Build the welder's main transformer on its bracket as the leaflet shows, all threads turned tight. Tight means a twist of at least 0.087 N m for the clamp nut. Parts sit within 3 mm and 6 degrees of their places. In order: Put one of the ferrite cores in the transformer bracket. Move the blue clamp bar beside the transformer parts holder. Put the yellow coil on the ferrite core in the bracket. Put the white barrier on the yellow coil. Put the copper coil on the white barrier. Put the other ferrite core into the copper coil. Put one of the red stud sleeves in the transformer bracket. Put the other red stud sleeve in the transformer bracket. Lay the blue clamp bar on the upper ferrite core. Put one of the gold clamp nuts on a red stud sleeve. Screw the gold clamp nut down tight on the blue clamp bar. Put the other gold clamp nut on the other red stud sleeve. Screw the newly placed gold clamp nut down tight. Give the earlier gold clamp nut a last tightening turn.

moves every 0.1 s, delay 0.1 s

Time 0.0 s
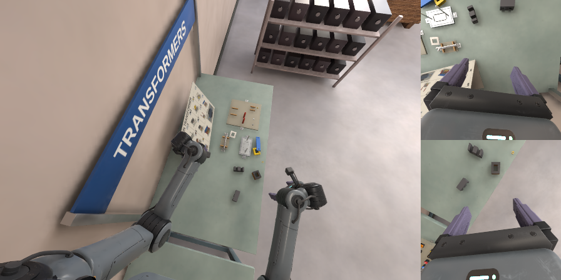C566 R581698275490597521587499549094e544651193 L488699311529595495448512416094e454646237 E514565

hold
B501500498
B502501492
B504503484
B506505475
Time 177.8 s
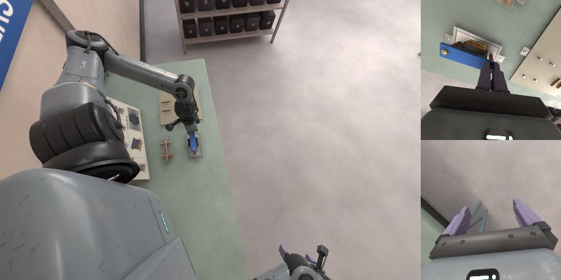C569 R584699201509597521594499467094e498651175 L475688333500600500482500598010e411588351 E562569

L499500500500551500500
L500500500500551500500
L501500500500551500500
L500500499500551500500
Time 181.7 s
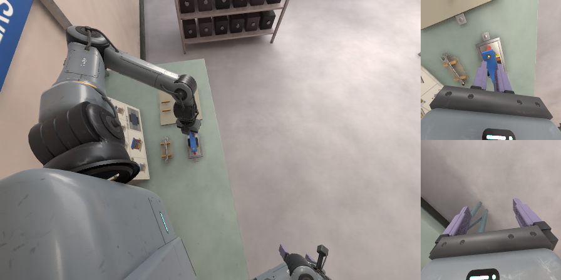C569 R584699201509597521594499467094e498651175 L476683326500600500599500489020e413587352 E562569

L504500477500447500500
L504500477500447500500e512515499
L504500478500447501500e517508504
L504499481500446501500e518505505
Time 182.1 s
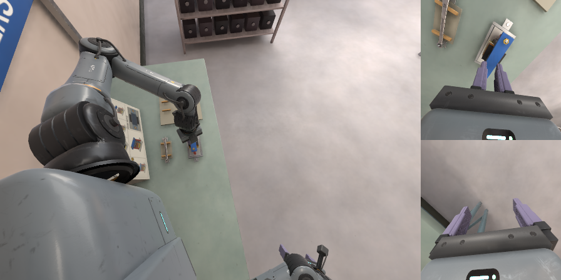C569 R584699201509597521594499467094e498651175 L478683316500600500577500564020e418594352 E562569

L503500483500446500500e516504503
L502501487500447500500e511504502
L501502492500447500500e508502501
L501504496500447500500e505500501
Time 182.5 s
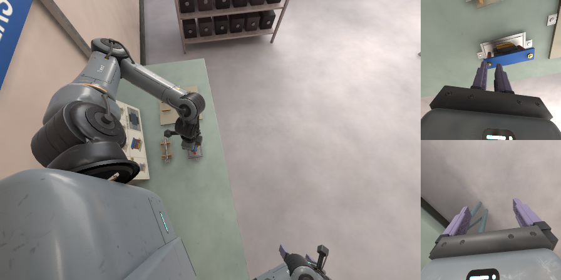C569 R584698201509597521594499467094e498651175 L479683310500600500506500600020e423595353 E562569

L501506499500447500500
L500508500500447500500
L499510500500447500500
L499508500499459500500
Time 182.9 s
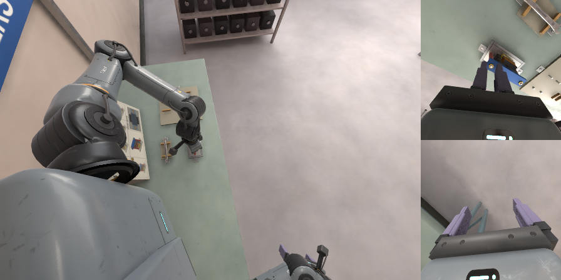C569 R584699201509597521594499467094e498651175 L479687310500600500432500573020e423597352 E562569

L500504500500480500500
L500501500500495500500
hold
hold
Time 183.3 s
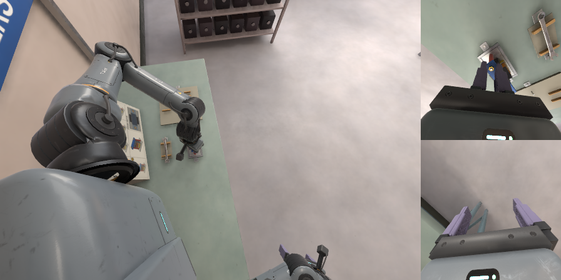C569 R584699201509597521594499467094e498651175 L479688310500600500420500559020e423597352 E562569

L500500500500501500480
hold
hold
hold
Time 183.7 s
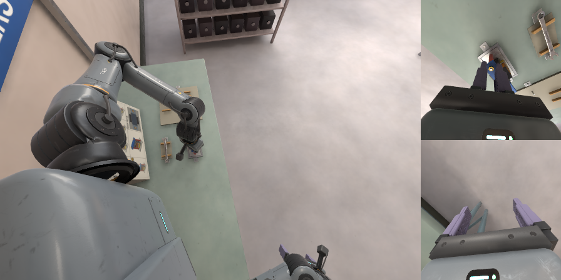C569 R584699201509597521594499467094e498651175 L479688310500600500420500560011e423597352 E562569

hold
hold
L501500500500503500500
L501500500500521500500
